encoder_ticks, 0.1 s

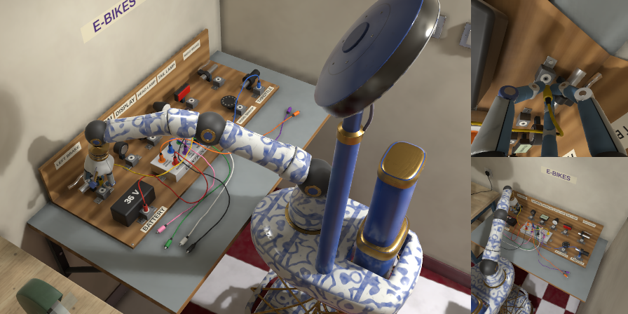R joints -18 60 19 43 -24 68 33, 686 267 79, 22 0 -98, 98 0 22, 8, tips 0 -16 146, 8 5 144, -9 5 145. Torso joints 505. Base. Camera -315 997 1387, 38 -58 -72, -84 -54 -1
1841,2732,2267,2537,1776,2825,2426,8,0,-16,146,8,5,144,-9,5,145,505,0,0,2048

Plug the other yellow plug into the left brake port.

1832,2753,2259,2514,1773,2836,2431,0,0,-1,138,-9,-5,133,8,-5,133,505,0,0,2048
